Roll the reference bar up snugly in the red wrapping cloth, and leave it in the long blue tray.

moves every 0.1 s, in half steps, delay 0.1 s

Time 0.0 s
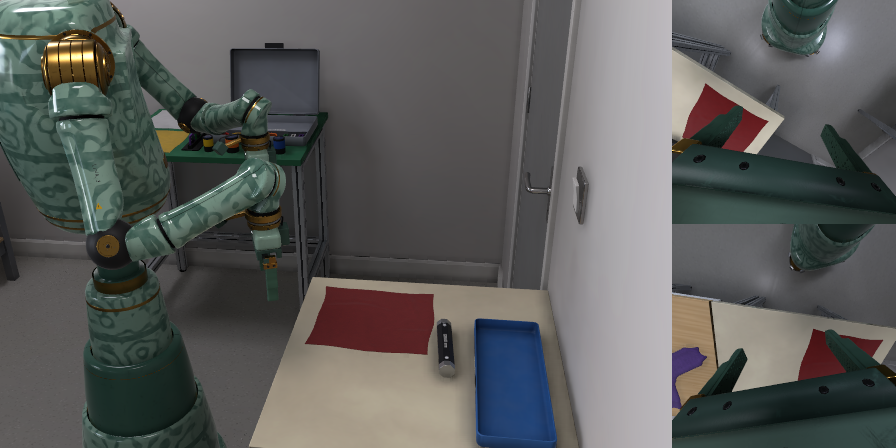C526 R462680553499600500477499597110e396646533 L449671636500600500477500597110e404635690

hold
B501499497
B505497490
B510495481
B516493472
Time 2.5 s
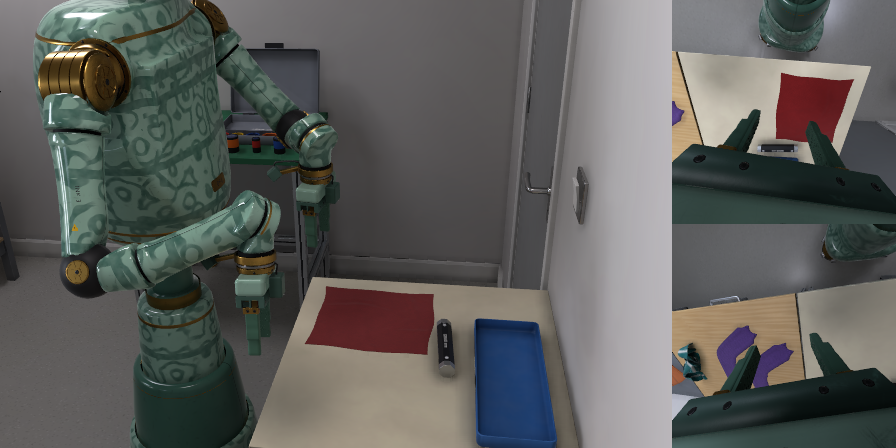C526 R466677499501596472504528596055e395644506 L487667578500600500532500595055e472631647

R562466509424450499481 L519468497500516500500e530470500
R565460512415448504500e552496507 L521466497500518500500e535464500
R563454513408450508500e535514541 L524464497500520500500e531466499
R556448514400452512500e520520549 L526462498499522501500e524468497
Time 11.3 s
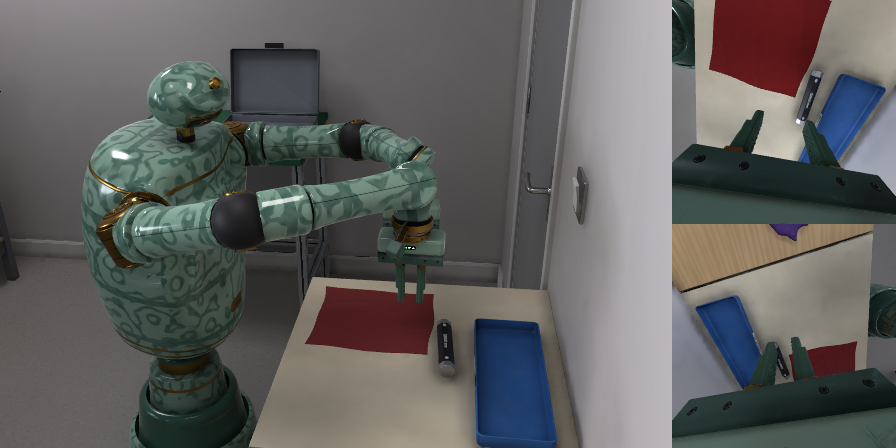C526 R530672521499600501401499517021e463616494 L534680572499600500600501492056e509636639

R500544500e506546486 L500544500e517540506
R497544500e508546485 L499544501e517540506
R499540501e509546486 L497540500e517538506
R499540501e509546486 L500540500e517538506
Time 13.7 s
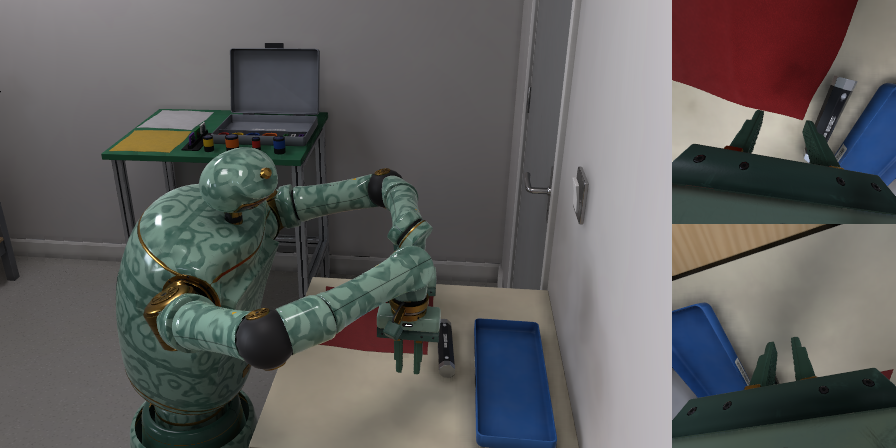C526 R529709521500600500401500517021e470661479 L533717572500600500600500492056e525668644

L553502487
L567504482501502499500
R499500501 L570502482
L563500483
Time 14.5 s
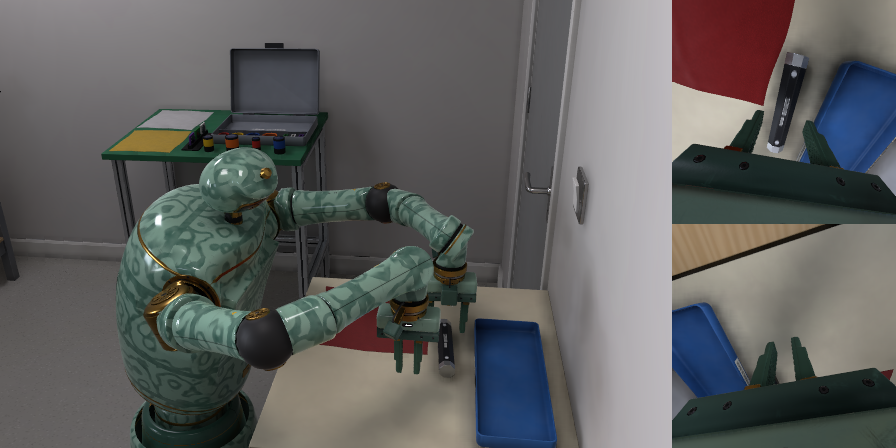C526 R529709521500600500401500517021e470661479 L553718567499600500600501491056e523672632

L499520501
L499542501
L500550500
L500546500
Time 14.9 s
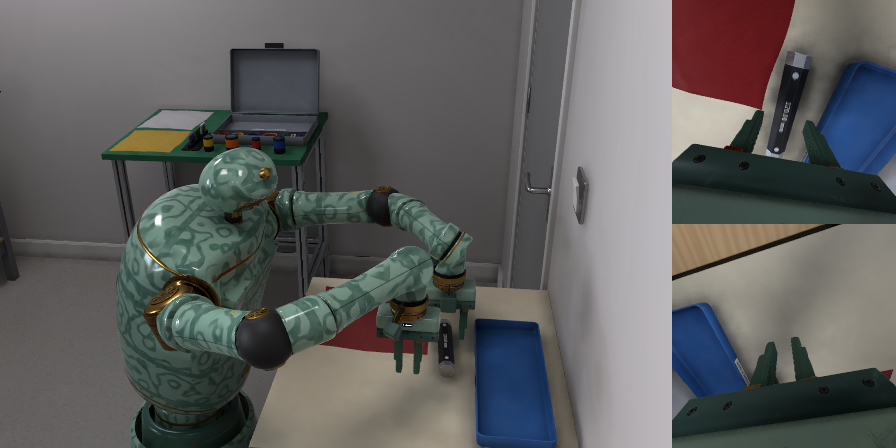C526 R529709521500600500401500517021e470661479 L553724567500600500600500491056e524675633

L499540501
L499532501
L499516501
hold
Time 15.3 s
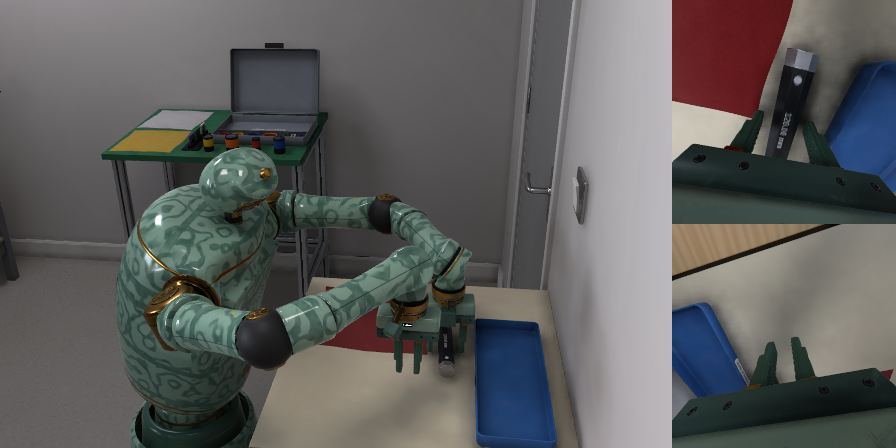C526 R529709522500600500401500517021e470661479 L553732567500600500600500491056e525681634

hold
L499500499
hold
L500498500500500500460
L499498501500498500460
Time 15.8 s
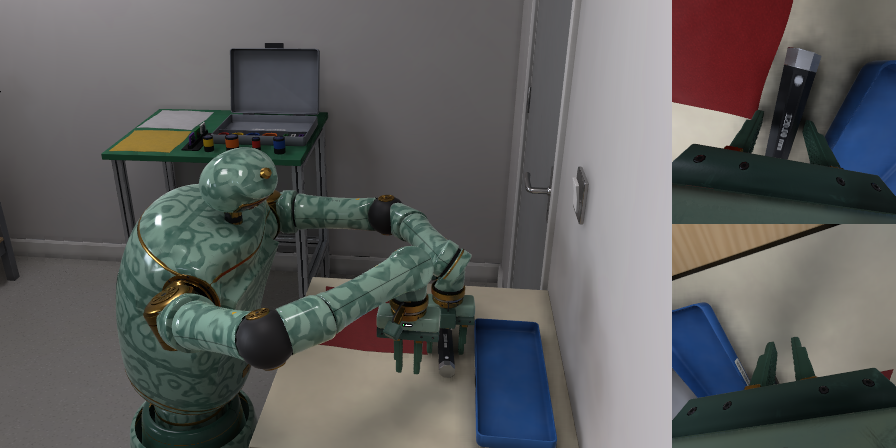C526 R529709521500600500401500517021e470661479 L553732567500600500600500491056e525681634

L499498501500500500460
L499498501500500500490
R500498503 L499494501500500500490
R505498523 L499464501500500500490
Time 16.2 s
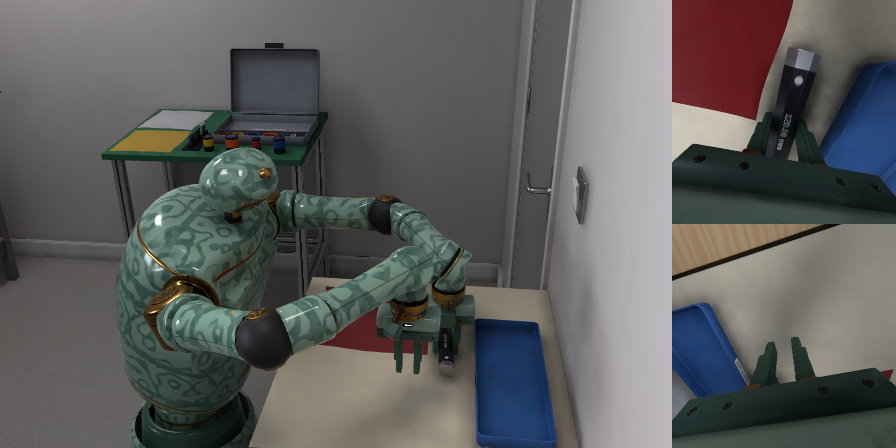C526 R529709521500600500401500517021e470661479 L553732567500600500600500491032e525681634

R509498546 L494432505
R512500564 L476422527500502500500
R516500574 L458434552500504500500
R519500580 L444464575500506500500
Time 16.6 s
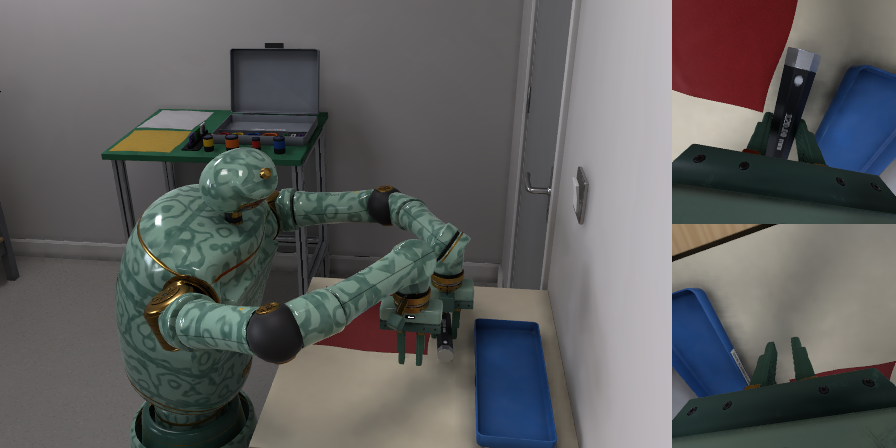C526 R531709528500600500401500517021e475660484 L552723568500600500600500491032e525674637

R519498580 L435492586501506501500
R519500577 L430508590501506501500
R518500573 L431512587501506501500
R514498566 L437510579501506501500
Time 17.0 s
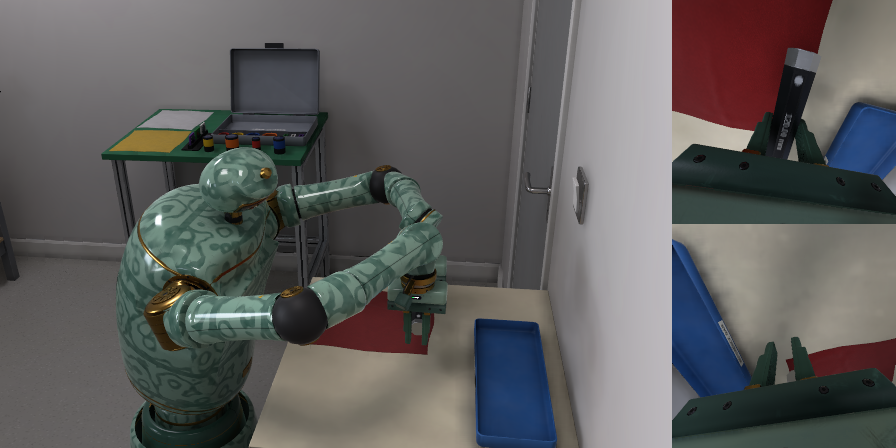C526 R536710546500600500401500517021e484660496 L539717586501600499599499486032e525670657

R510498553 L447508564503506503500
R506500530 L468504537
L488502514
hold
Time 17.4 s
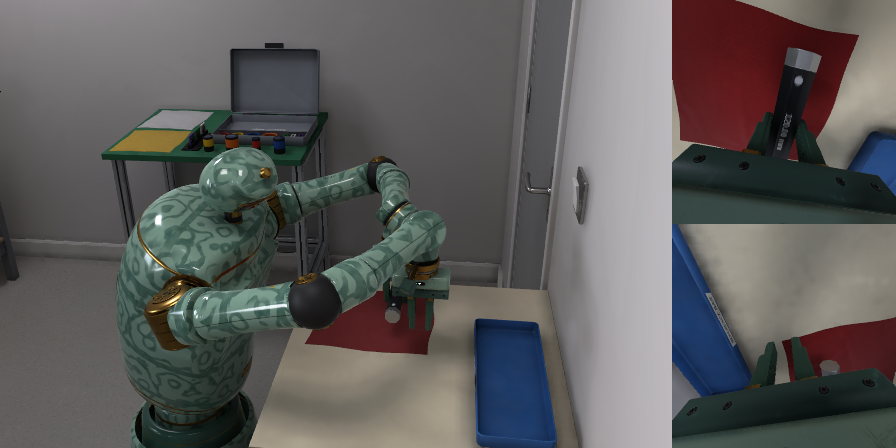C526 R538710558500600500401500517021e488660505 L528719599501600500599499483032e523671671

hold
hold
hold
R499498499
R500498497
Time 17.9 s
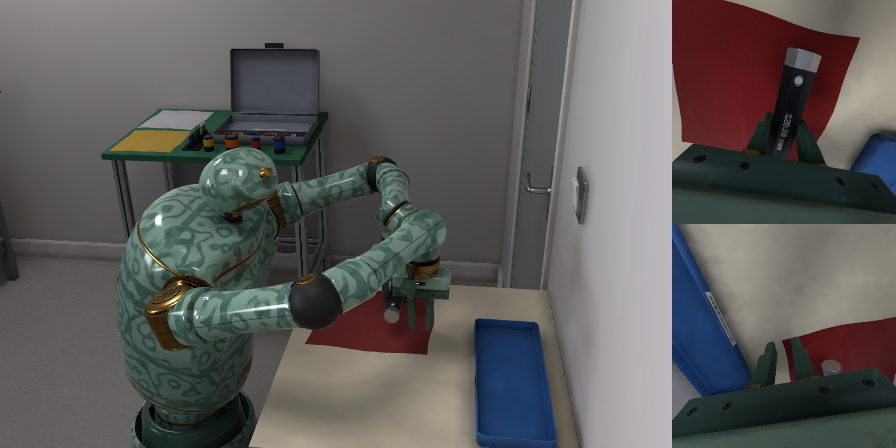C526 R538710557500600500401500517021e488660505 L528720599500600501599500483032e523671671

hold
R499498499
hold
hold
R501512510500498500500 L497518500500498500500
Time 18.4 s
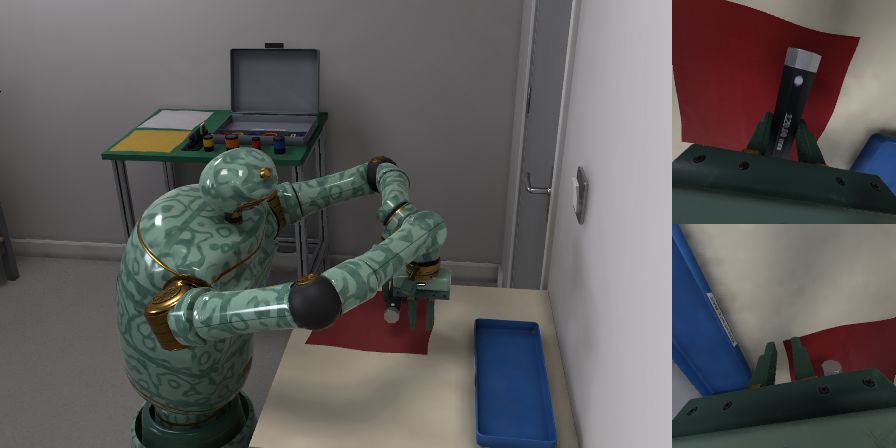C526 R539710557500600500401500517021e488660505 L528720599500600500599500483032e523671671

R502526520 L497538497
R505532523500498500500 L497544497499498499500
R503528519500498500500 L499538499497498500500
R501522516500498500500 L497530500
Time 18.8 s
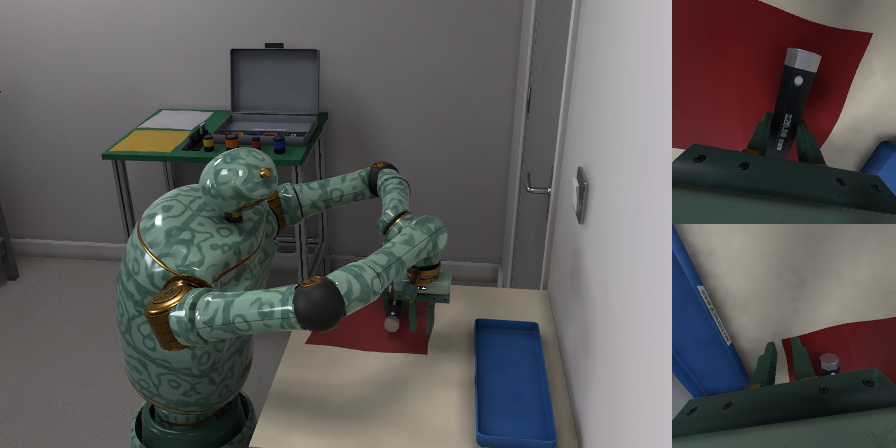C526 R539714560500600500401500516021e490663507 L528726599500600500599500484032e524675671

R501516513 L497522500
R500508508 L497512500
hold
R499500501 L499498501
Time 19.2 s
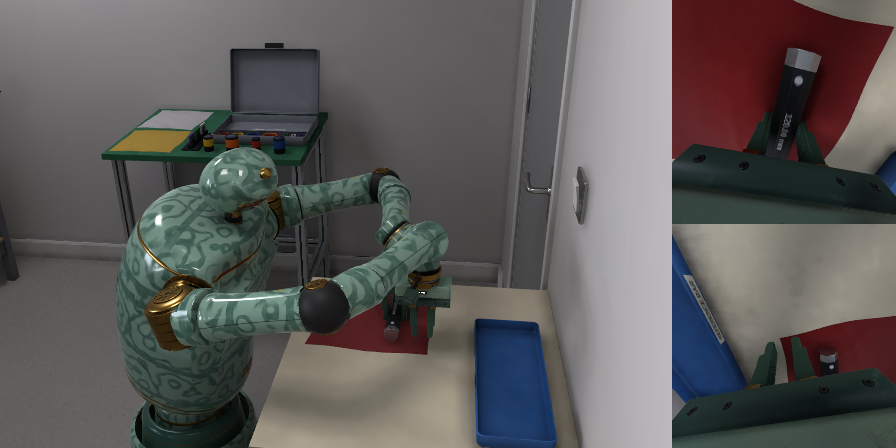C526 R540718563500600500401500515021e491665509 L528732599500600499599500484032e524679671

hold
hold
hold
L499498501500500500510
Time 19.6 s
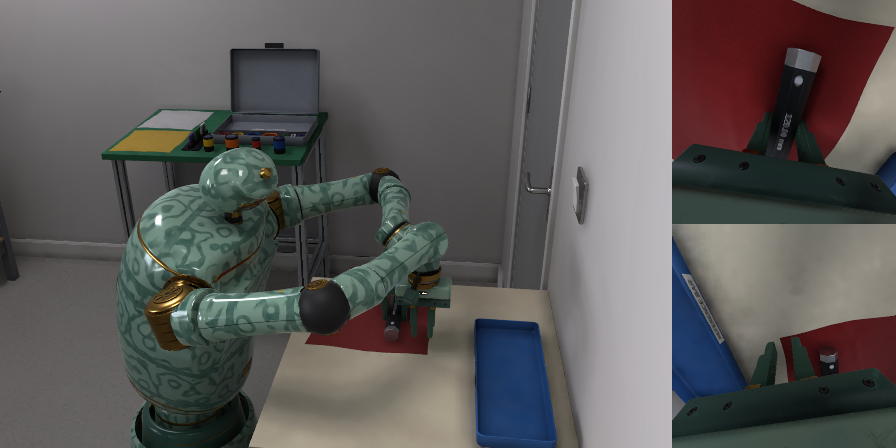C526 R540718563500600500401500515021e491665509 L528732599500600499599500484032e524679672

hold
hold
L499500499
R498502504 L499482499
R499506514 L500450500
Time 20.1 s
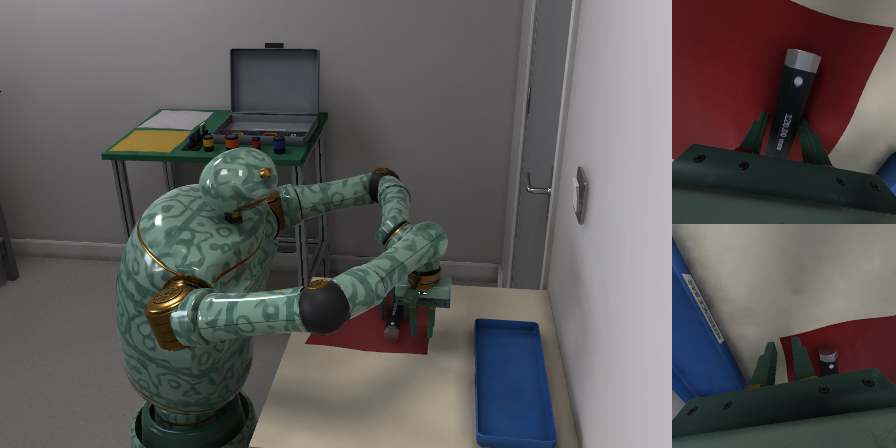C526 R540718563500600500401500515021e491665509 L528732599500600499599500484042e524679672

R502512523 L513436515
R503514530 L535448536
R506516530 L558474555
R506516530 L570502566
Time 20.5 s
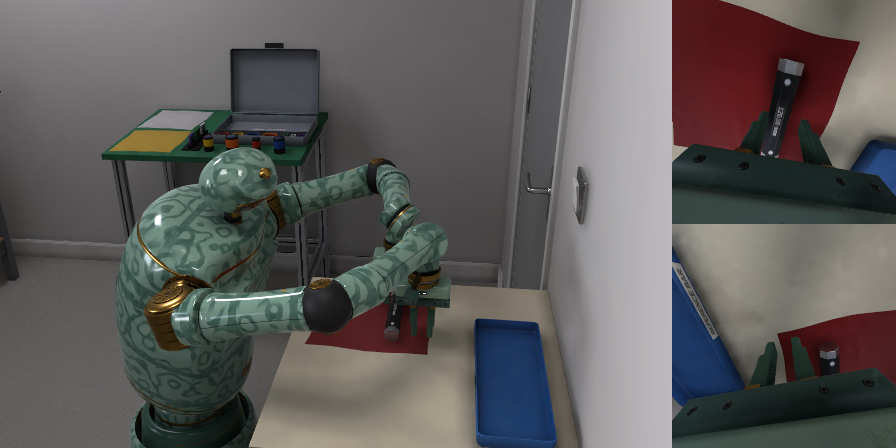C526 R540721567500600500401500515021e493667512 L531721602500600499599500485042e522672674

R503514527 L570518566
R502512526 L561522558501500499500
R501508518 L541518539
L519508518
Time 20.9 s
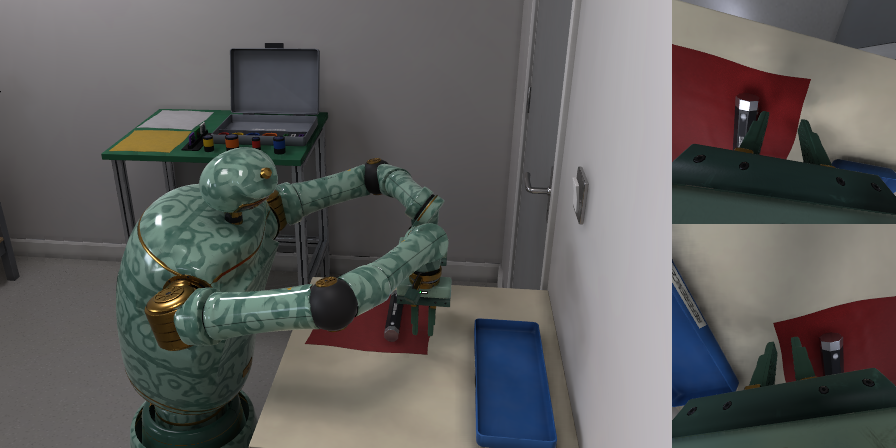C526 R541724573500600500401500515021e495669517 L546723615499600499599501484042e520677683

hold
hold
L497500500
hold
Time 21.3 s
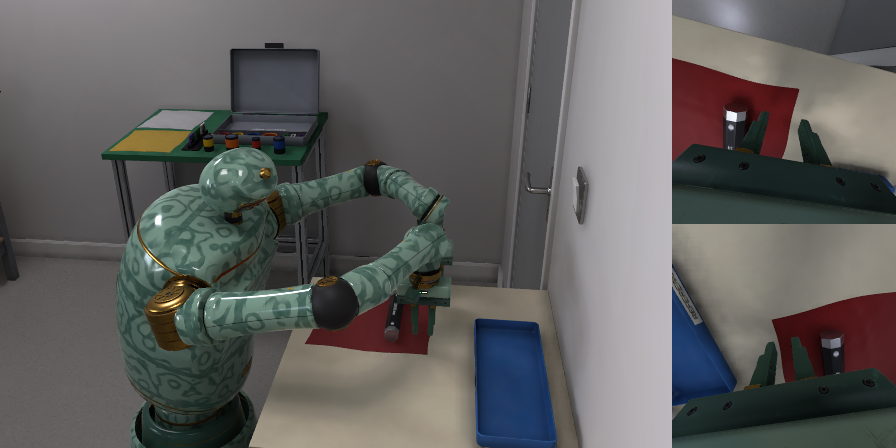C526 R541725574500600500401500515021e495669518 L548725617500600500599500485042e519678684

hold
L499498499
hold
L499500499
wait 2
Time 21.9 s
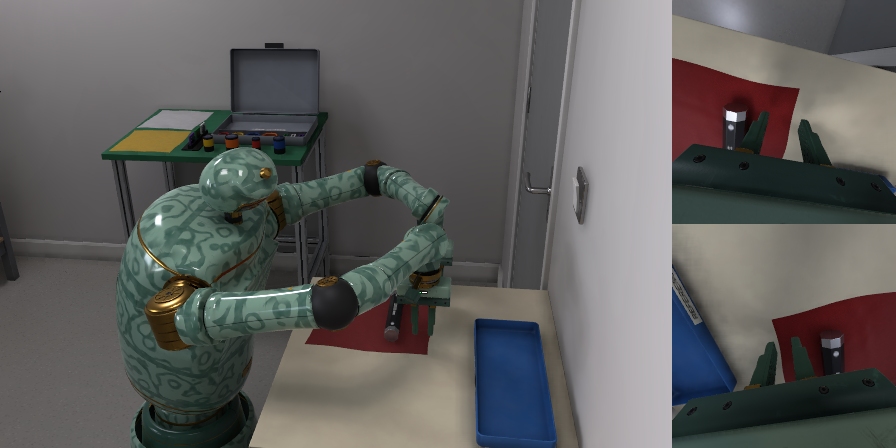C526 R541725574500600500401500515021e495669518 L548725617500600500599500485042e520678684

R497518500 L497516500500500500480
R496536501 L497534500
R497538500 L497536500
R497528500 L497526500
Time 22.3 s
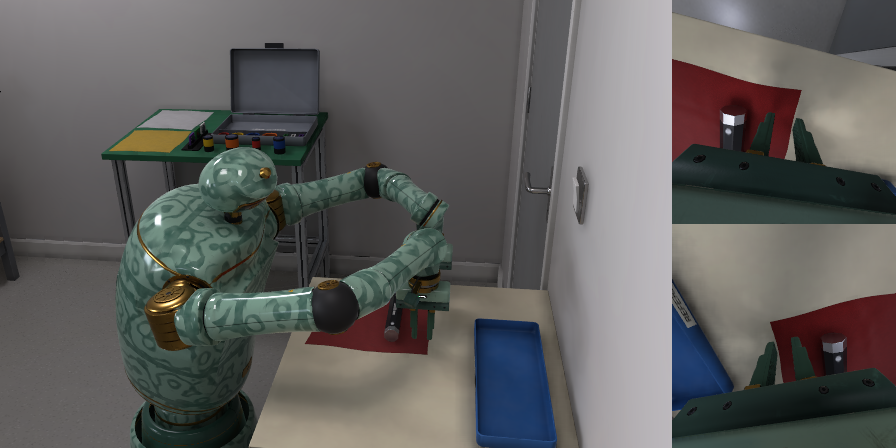C526 R541729574500600500401500515021e496672517 L548729617500600500599500484022e520680684

R497520500 L497518500
R499514501 L499514501
L499508501
hold
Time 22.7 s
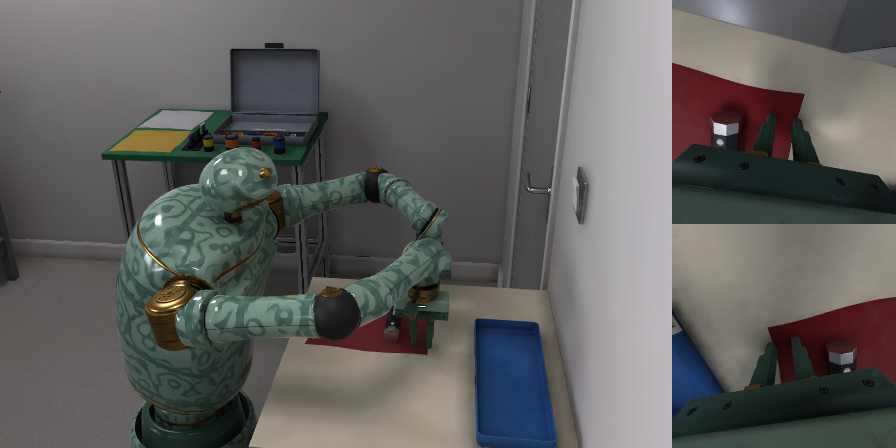C526 R541733574500600500401500515021e496675517 L548733617500600500599500484022e520683684

R500504500
hold
R499504501500500500497 L499506501501500501497
R496504501 L496506501501500501496
R493504501500500500497 L493504501
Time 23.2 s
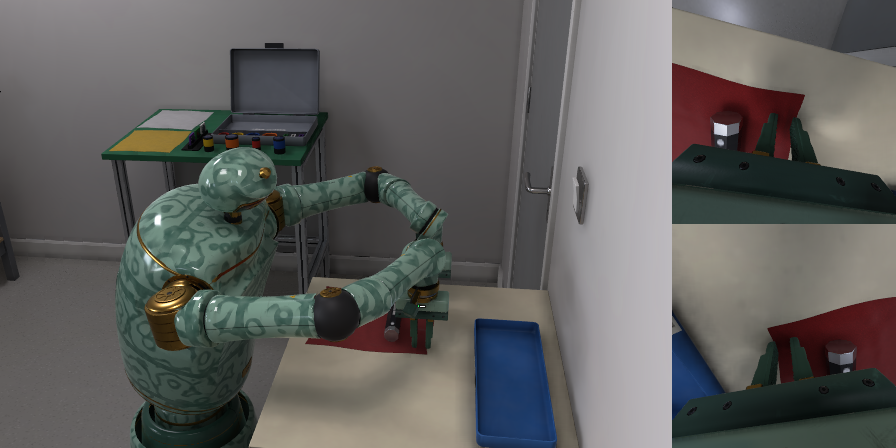C526 R541733574500600500401500515019e496675517 L548733617500600500599500484018e520683684

R493504501 L491504502500500500497
R491504502500500500497 L491504502
R490504501 L491504502500500500497
R490504501500500500497 L491504502
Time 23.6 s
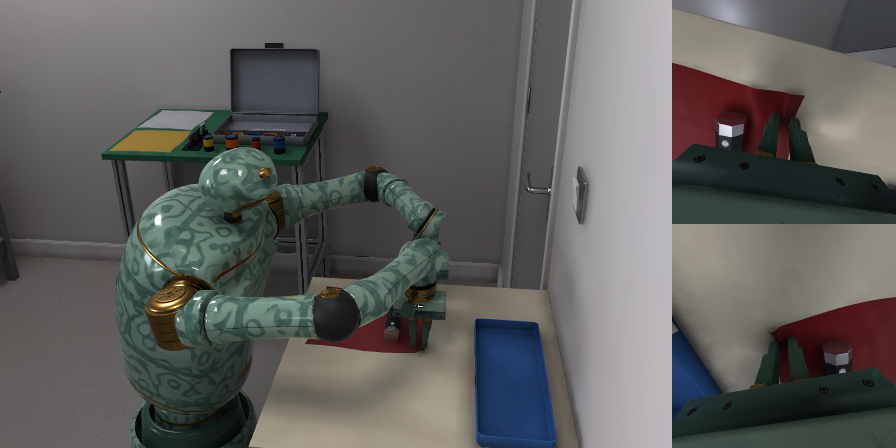C526 R539733574500600500401500515013e496675516 L546733617501600500599499484012e519683685

L493504501501500501497
R496504501499500501497
L499504501501500501497
R497504500500500500497
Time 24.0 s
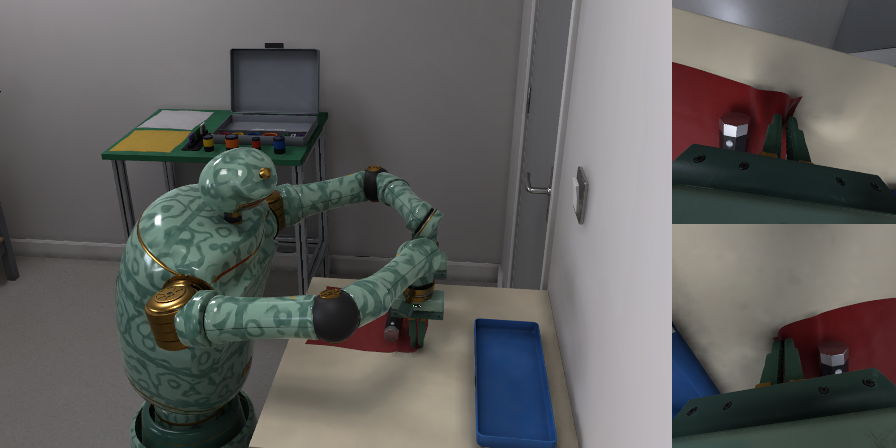C526 R538733575500600500401500515004e496674516 L545733617500600500599500484002e519683685

L500504503
hold
R497500500 L497500503500498500500
R490484501499500499500 L490484504499498496500
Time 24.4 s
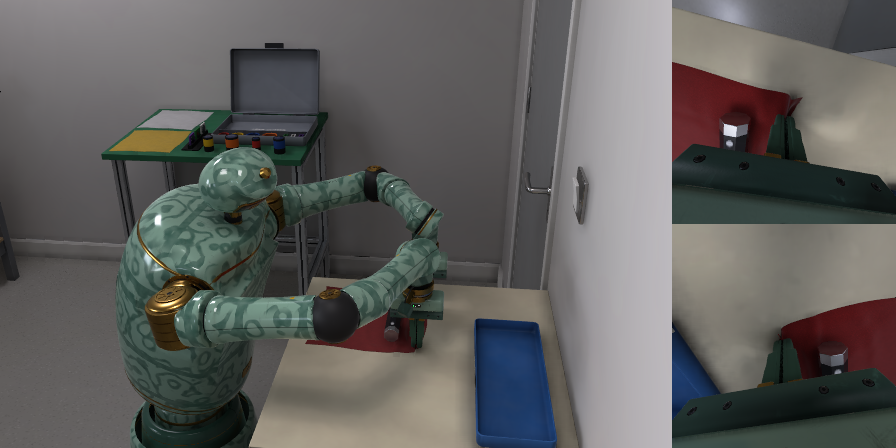C526 R538733575501600500401501515001e496675515 L545733617500600500599500484002e519683685

R479464503499500493500 L478462506498500491500
R464450505496500487500 L463448507499502487500
R452450506497500484500 L450450507499500484500
R444466507498500483500 L441466510498500483500
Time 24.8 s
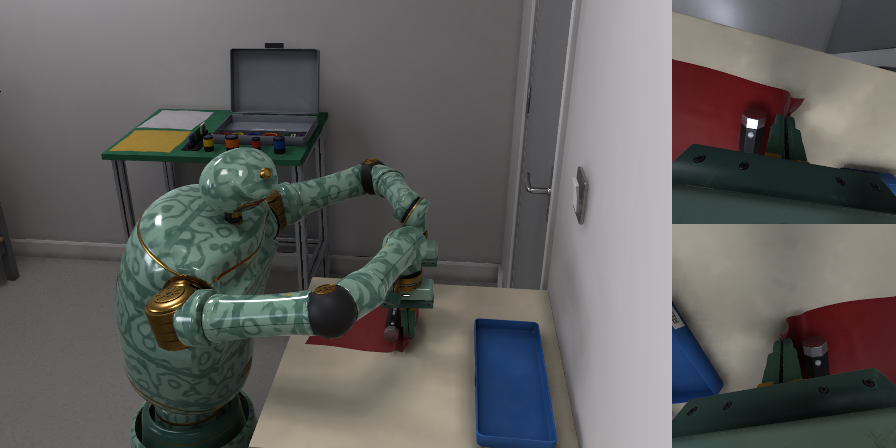C526 R533726575507600499401507515001e494670513 L540725618508600499599492485002e517679688

R440484508498500483500 L437484511498500483500
R443500509497500481500 L441500510498500483500
R454508506495500483500 L453510508498500483500
R473508503 L473508503499500490500
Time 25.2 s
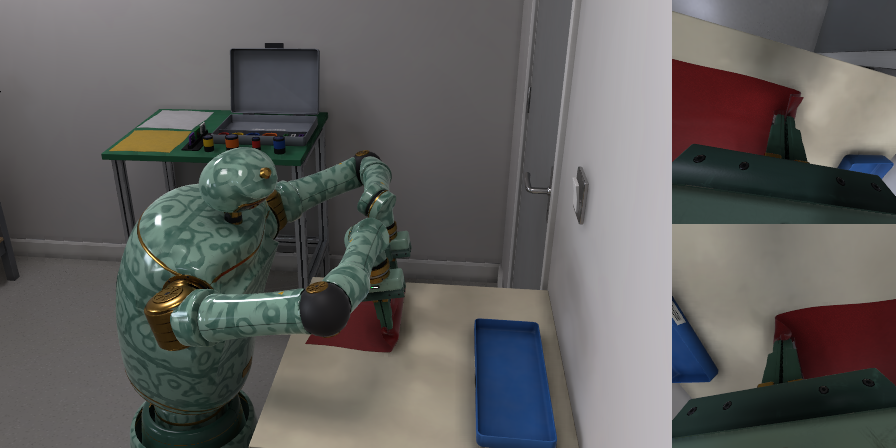C526 R521723577521598497403522515001e492666509 L528723620521598496597479485002e513675694

R490502501500500497500 L490504501
L499500501500500500500
hold
hold
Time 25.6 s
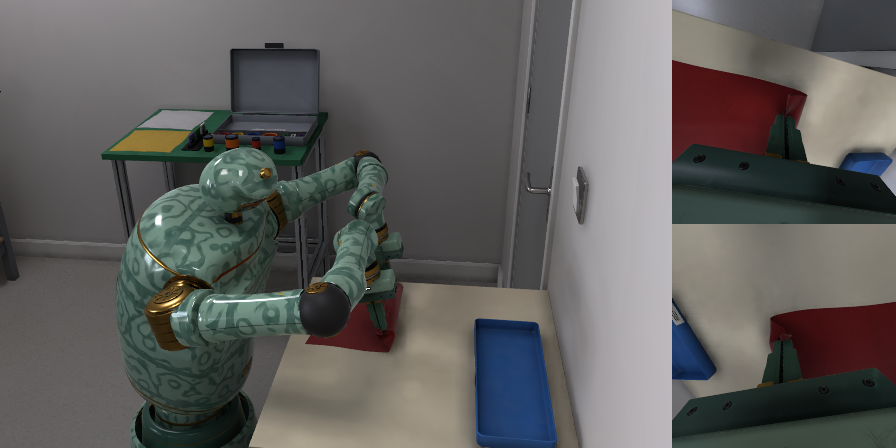C526 R519724577524597497404524515001e492666508 L526724621524597496596476485002e513675695

R499500499499500501540 L500500500500500500540
R499500499500500500540 L500500500500500500540
R499500501500500500534 L500500500500500500540
L497498500500500500512
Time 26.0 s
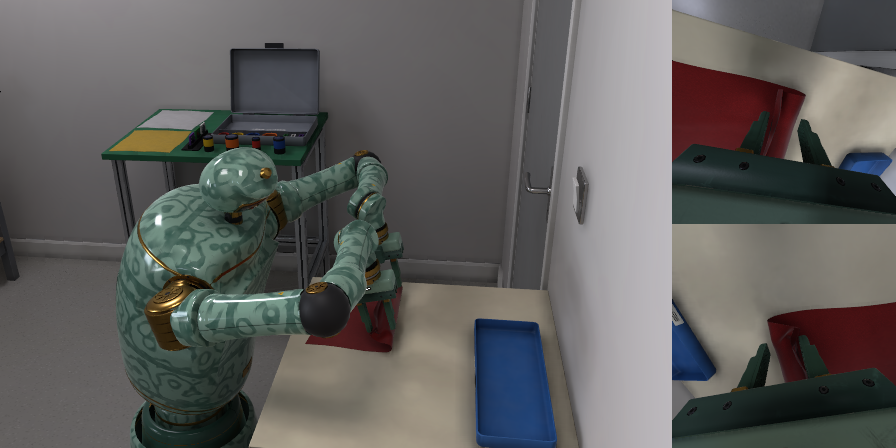C526 R519724577524597497404524515042e492666508 L526724621524597496596476485042e513675696

hold
hold
R500498500 L500498500501500501500
R500492500 L503490494502500511500
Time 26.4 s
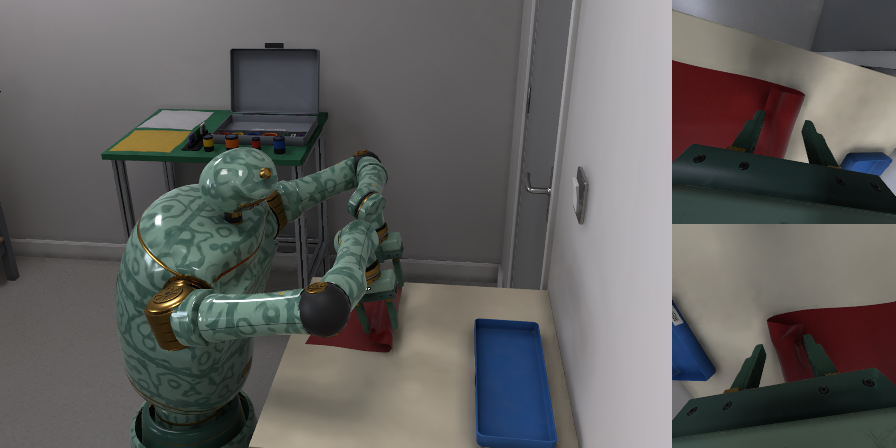C526 R519724577524597497404524515053e492666508 L525723621524597496596476485053e513675696

R500488503499500499500 L506482489503500521500
R500490506 L506486486504500526500
R501492510500500497500 L505494485506500530500
R503496516500500497500 L506498483505500533500
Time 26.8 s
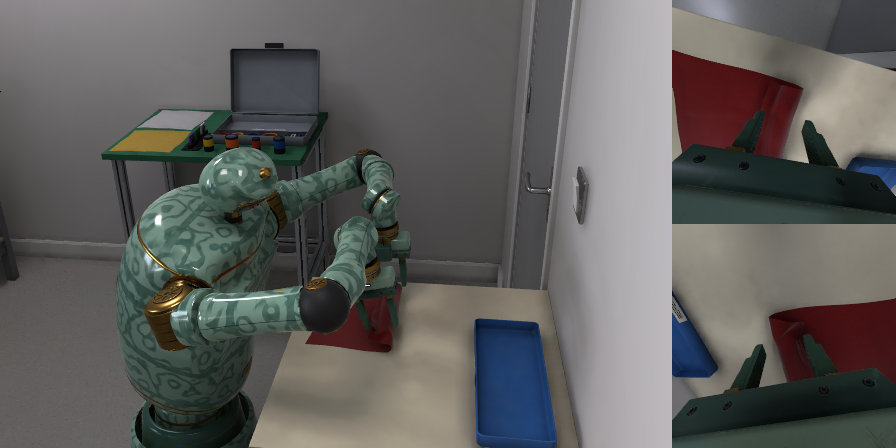C526 R519722578524597496404525515053e492665509 L527721619508600499598491485053e514673692

R505498517500500497500 L509500483504500534500
R503500516499500496500 L508502485503500533500
R503500516 L505504485504500531500
R502500514500500497500 L501514489505500533500
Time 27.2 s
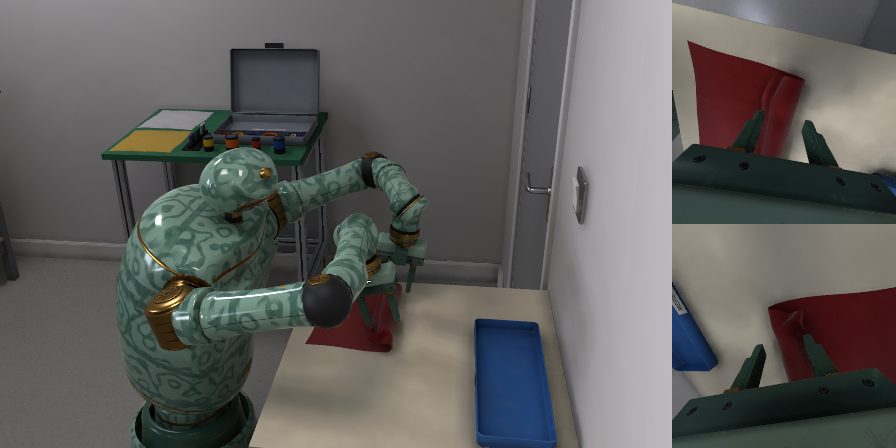C526 R520722582527596496405527515053e492665512 L529721615483599502597517485053e518673685

R502500514500500497500 L495528494505500533500
R502502514 L490538498506500530500
R502500511500500497500 L487538501504500526500
R500500506 L491524502502500514500
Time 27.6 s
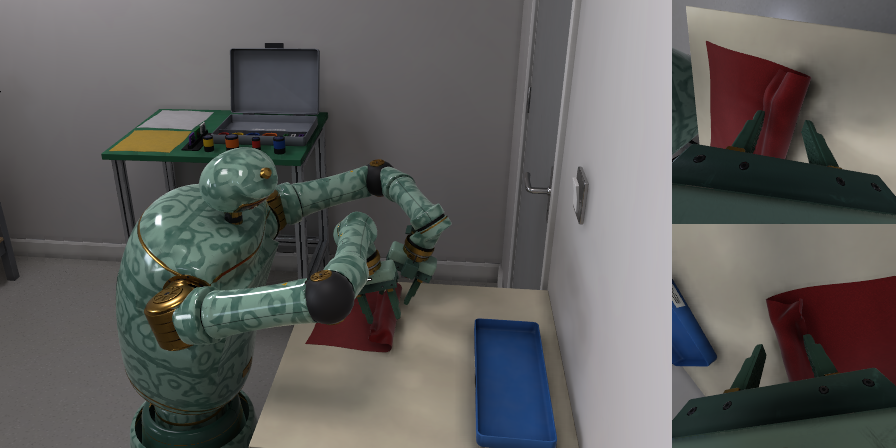C526 R521722585528596495405528515053e493665515 L528728614461592506591540486053e522676678

hold
hold
hold
L497504500501500501477
hold
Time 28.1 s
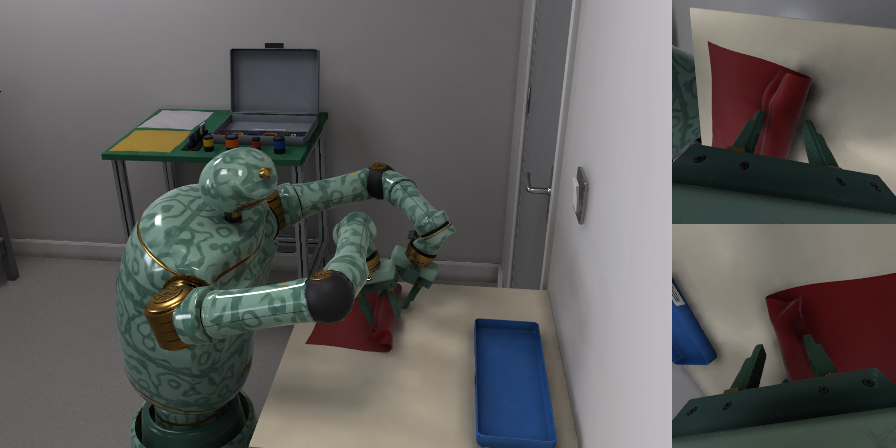C526 R521723585529596496406529515053e494665516 L527729614457590507589543486053e522677677

hold
L499500501
R500498500500500503500 L499500501499498496500
R503500500502500517500 L499500501497498481494
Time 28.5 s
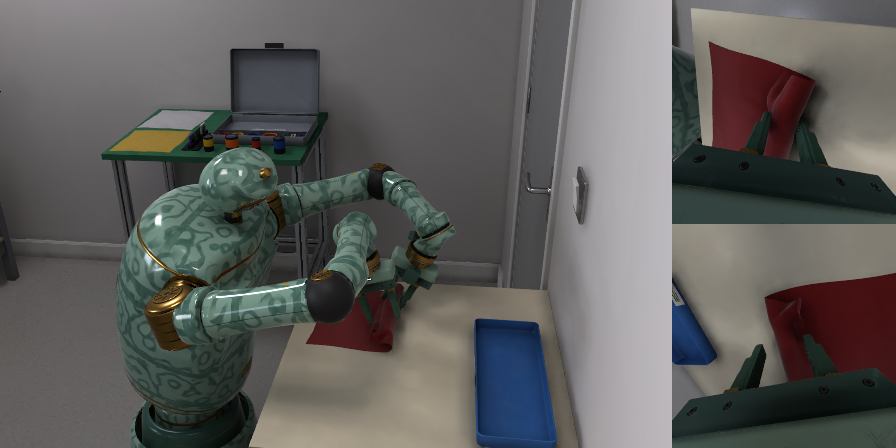C526 R521723585529596496405529515053e494665516 L527730614456590507589544486035e522678677

R507502499505498533500 L500500500495500467500e490508528
R510506499508500547500 L500502500492502453500
R510512499509500554500 L503502500491500443500
R507518499510500559500 L504502502490500439500
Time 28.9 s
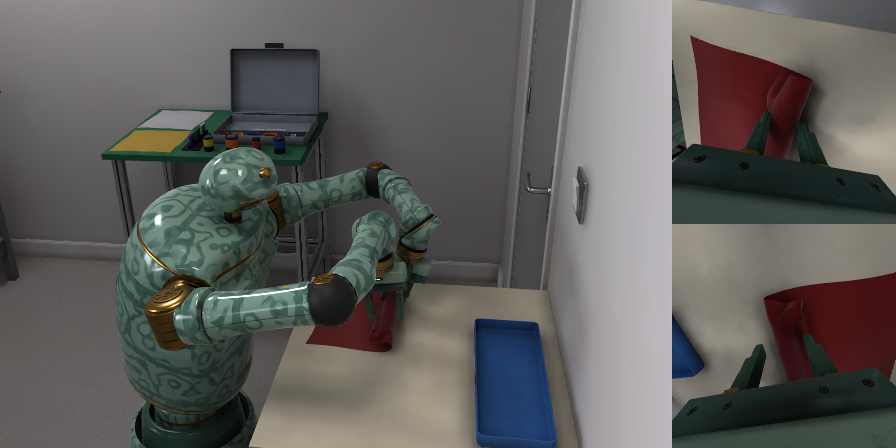C526 R523723585507600499401507515053e495668517 L527729614476597504596524485035e520678682

R504524499509500557500 L504502499492500440500
R497526500507500550500 L504502499493500447500
R491526502507500540500 L503502500494500457500
R493516501505500523500 L500502500496500474500
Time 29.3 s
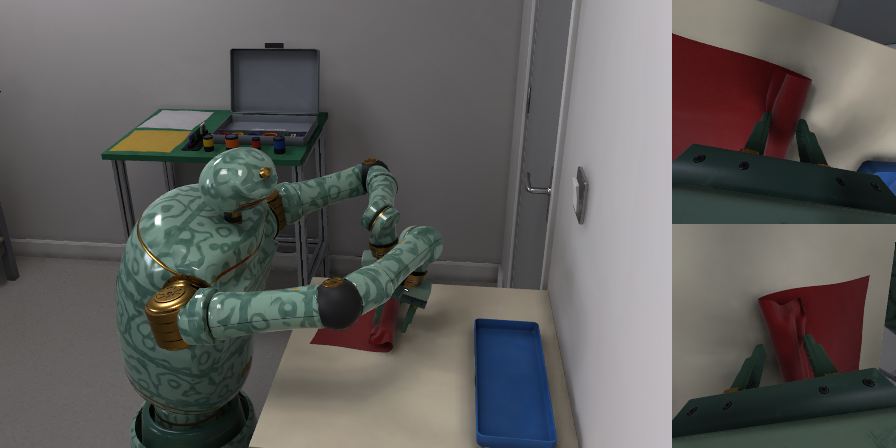C526 R523728585467594505407466514053e497674525 L528729614518598497597482485035e518678688

hold
R499504499499500501500
hold
hold
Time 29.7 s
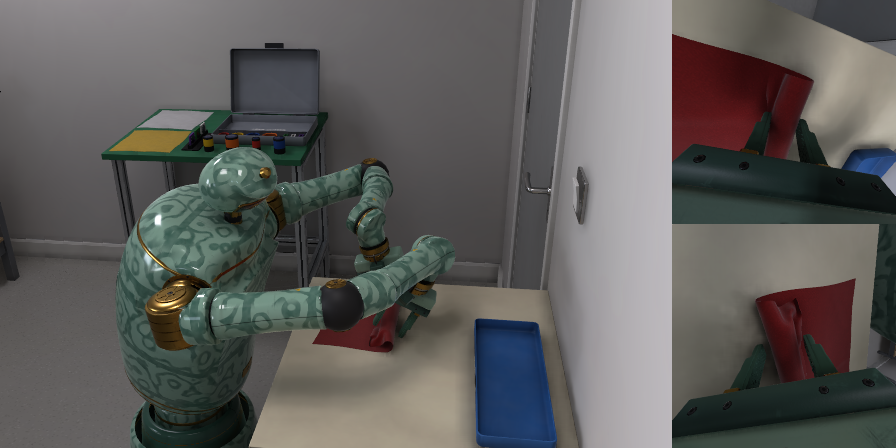C526 R523729585457590507411456513053e498676527 L528730614529596496595471485035e517679689

R497504500500500500476 L500500500500500500519
hold
hold
L500498500
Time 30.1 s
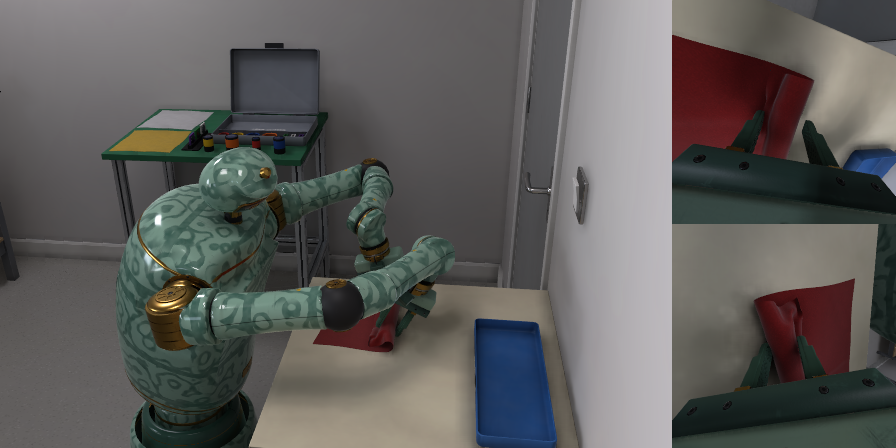C526 R522730585456590507411456513036e498676527 L528730614528596496595471485054e517679689

R501502499499500496500 L500496500499500501500
R501502499497500481493 L497490500502500514500
R501502499493500466500 L496482501505500533500
R503502497493500450500 L497482500508500547500
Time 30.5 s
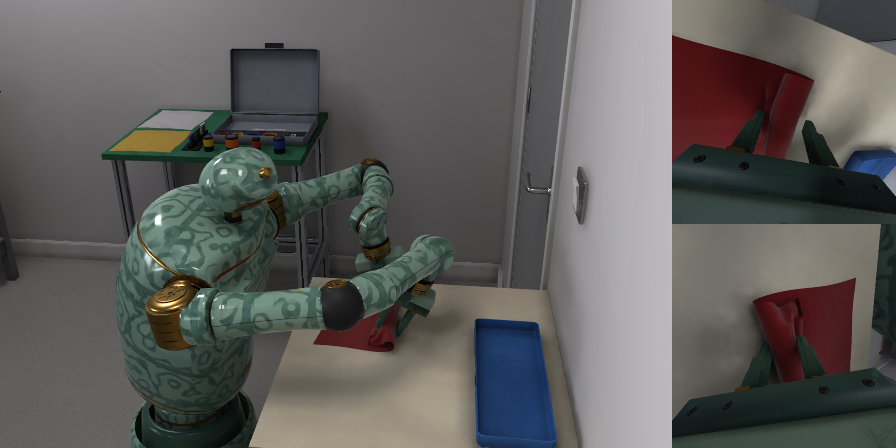C526 R522730585460592506409460513036e498676526 L528729614524597496596475485054e517678689

R504502499493500442500 L501488499507500556500
R503502500490500439500 L501498499508500560500
R504502499490500439500 L500504500508500560500
R504502499493500447500 L497512500509500551500
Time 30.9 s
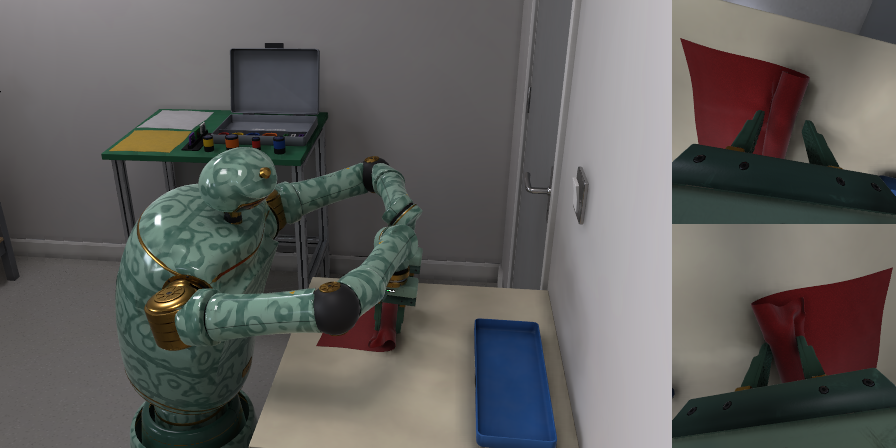C526 R523730585498600500401498515035e496672518 L528727614486599502598514485054e519676684

R503502500494500457500 L494518500507500540500
R501502501497500473500 L494514500505500523500
hold
hold
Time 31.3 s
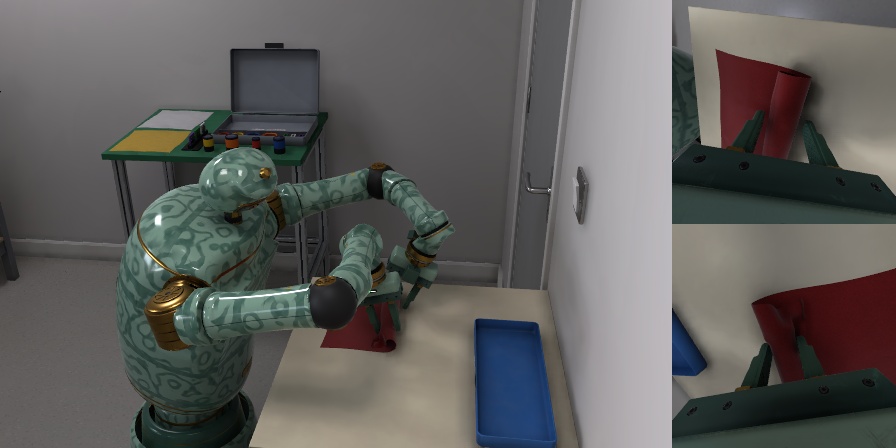C526 R523730585528596495405528514035e495668516 L527729614457590507589543486054e522677677

hold
hold
hold
R500500500500500500518 L496504501500500500476
hold
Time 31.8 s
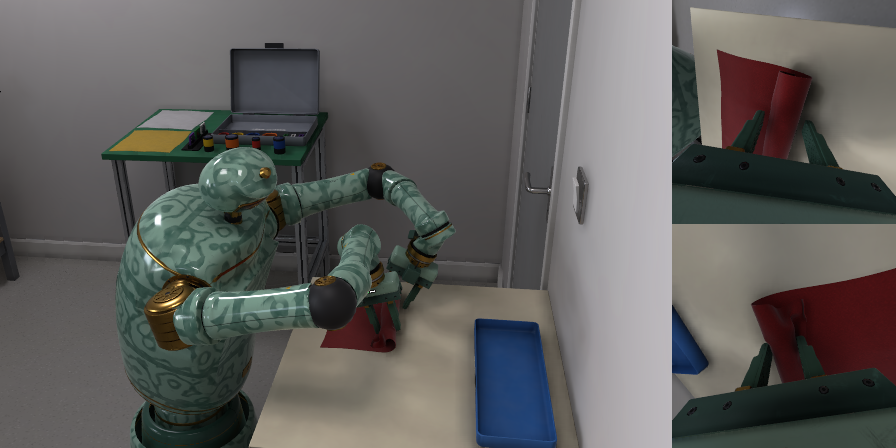C526 R523730585529596496405529514035e495668516 L527729614457590507589543486054e522677677

hold
hold
R499492501501500507500 L499500501498500491500
R496482501505500523500 L500500500497500476494
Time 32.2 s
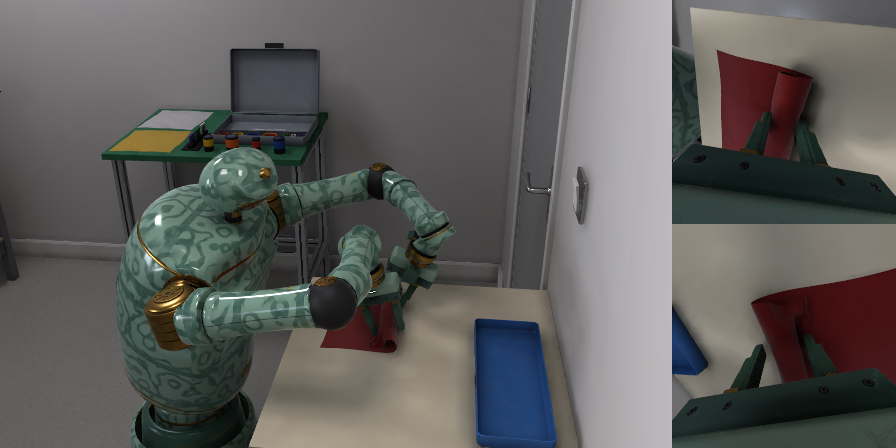C526 R523730585528596496405528514053e495668516 L527730614457590507589543486035e522678677

R496480501507500540500 L500502500495500459500
R500486500507500553500 L501502501491500446500
R503496500509500557500 L503502500490500439500
R503502500510500559500 L506504500490500439500e486510535
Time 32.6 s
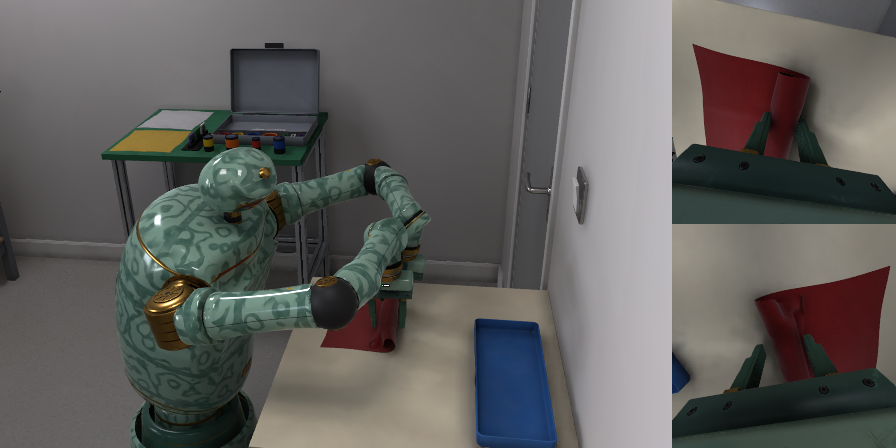C526 R523727585497600500401497515053e495669518 L527729614487599502598513485035e520677683

R499510499510500556500 L504504499490500444500
R496518501508500547500 L503504500491500451500
R494518503504500531500 L501502499493500466500
R496508501502500514500 L501502499497500484500
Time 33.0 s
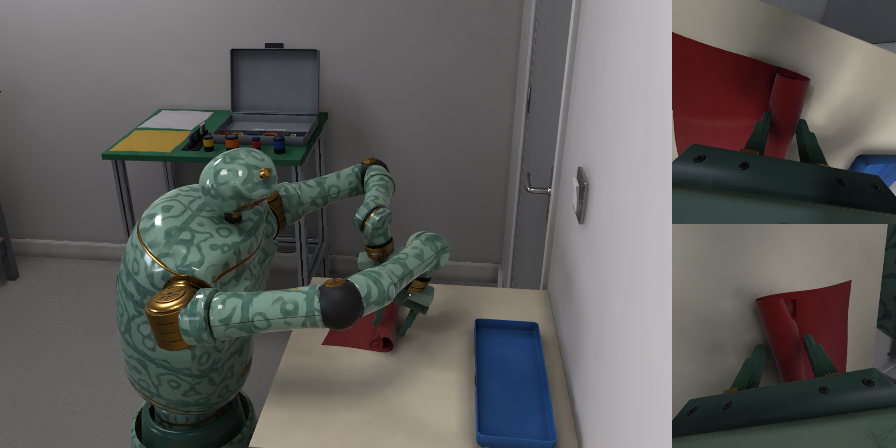C526 R523729585460591506410459514053e497675525 L528729614525597496596475485034e517678688

hold
L500502500499500499500
hold
hold
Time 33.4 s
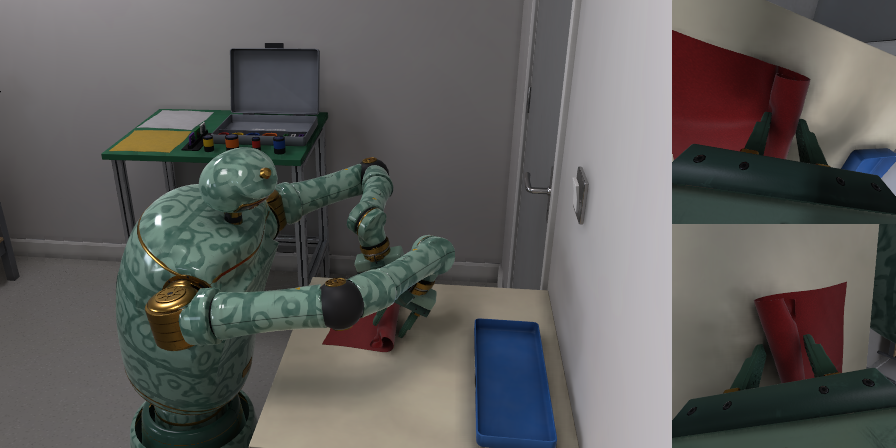C526 R523729585457590507411456513053e498676527 L528729614528596496595471485034e517678689

hold
R497504500500500500476 L500502500500500500519
hold
L499500499499500499500
hold
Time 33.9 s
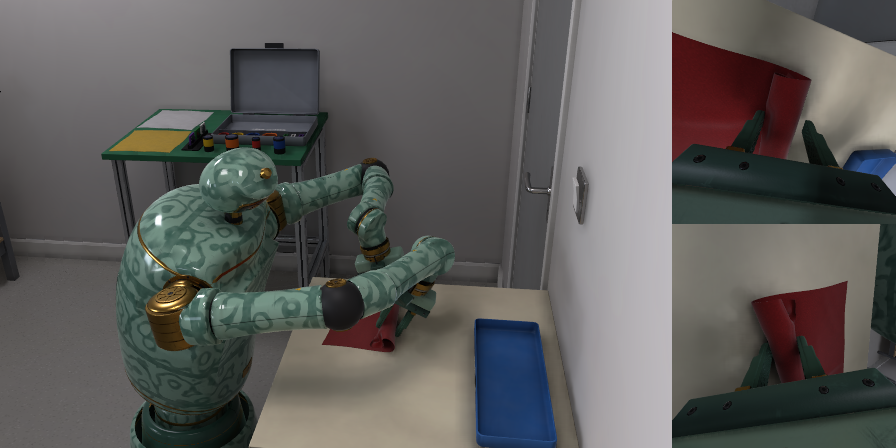C526 R522730585457590507411456513036e498676527 L528730614528596496595472485053e517678689

R499500499498500491500 L497494500501500507500
R501500499494500476494 L496484501503500524500
R501500499493500460500 L496480501507500540500
R500500500493500447500 L500484500509500551500
